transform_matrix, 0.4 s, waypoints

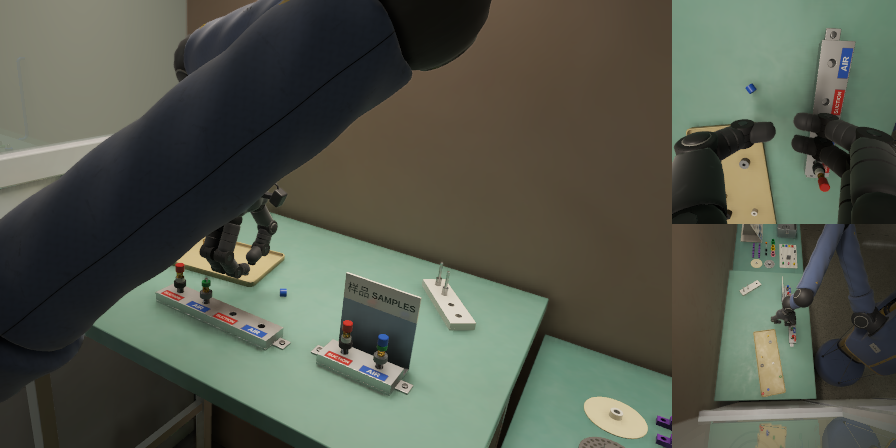R 439 -601 72, -1 -8 -100, -68 73 -5, 20, tips 0 -22 158, 15 20 160, -15 20 160. Base. Camera -394 -479 501, 88 -30 -37, -28 -95 9
matrix: -0.729 -0.685 -0.011 0.439 -0.682 0.727 -0.078 -0.601 0.061 -0.049 -0.997 0.072; gripper: 0.020; thumb: 0.000 -0.022 0.158; index: 0.015 0.020 0.160; middle: -0.015 0.020 0.160
base: 0.000 0.000 0.000

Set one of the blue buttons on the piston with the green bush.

matrix: -0.728 -0.685 -0.034 0.457 -0.668 0.720 -0.187 -0.663 0.153 -0.114 -0.982 0.033; index: 0.015 0.021 0.160; middle: -0.015 0.021 0.160
